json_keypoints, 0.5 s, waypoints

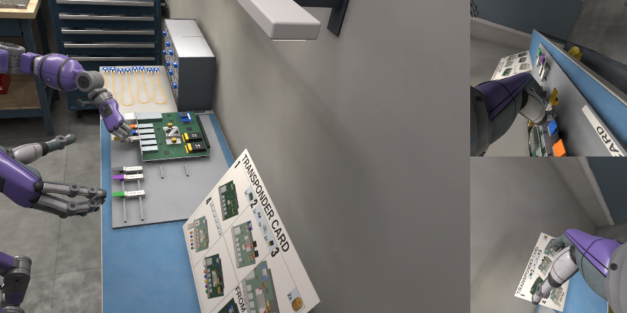R 421 -356 414, 86 43 -26, 35 -89 -30, 96, tips 15 -12 123, 21 106 124, 4 106 125, -13 107 122. L 505 236 40, 63 -1 -78, 0 100 -1, 4, tips 15 -34 124, 15 -62 125, 7 -45 63, -10 -43 56. Base. Camera 487 -845 815, 28 74 -61, 96 -27 11
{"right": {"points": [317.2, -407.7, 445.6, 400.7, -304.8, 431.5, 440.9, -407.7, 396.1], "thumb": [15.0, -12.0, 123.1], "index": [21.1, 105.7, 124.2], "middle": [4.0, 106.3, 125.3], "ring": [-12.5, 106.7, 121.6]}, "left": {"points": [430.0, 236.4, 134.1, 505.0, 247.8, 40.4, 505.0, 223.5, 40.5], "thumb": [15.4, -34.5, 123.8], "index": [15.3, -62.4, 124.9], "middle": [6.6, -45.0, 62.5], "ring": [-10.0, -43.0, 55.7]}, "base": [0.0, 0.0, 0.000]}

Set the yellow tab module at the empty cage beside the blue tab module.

{"right": {"points": [317.6, -407.4, 445.6, 401.1, -304.4, 431.4, 441.4, -407.3, 396.1]}, "left": {"points": [448.4, 236.9, 133.3, 523.5, 245.9, 39.6, 523.4, 225.9, 39.7], "thumb": [16.7, -46.9, 119.8], "index": [17.3, -49.0, 120.6], "middle": [6.6, -44.5, 63.3], "ring": [-10.0, -43.1, 55.7]}, "base": [-0.1, 0.0, 0.000]}
